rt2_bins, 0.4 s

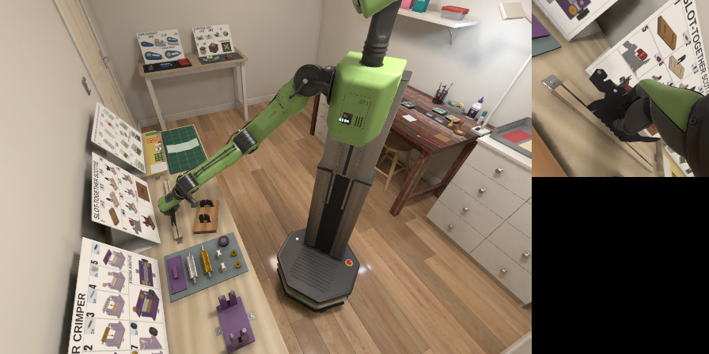R 466 -611 66, -22 -29 -93, 80 -60 0, 0, tips 15 39 124, 24 53 125, 6 52 125, -10 41 57. Base. Camera 867 105 940, -63 -36 -69, -49 87 0

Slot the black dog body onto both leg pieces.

0 128 128 136 126 129 128 253 128 128 128 128 128 128 128 128 128 128 128 128 128 128 128
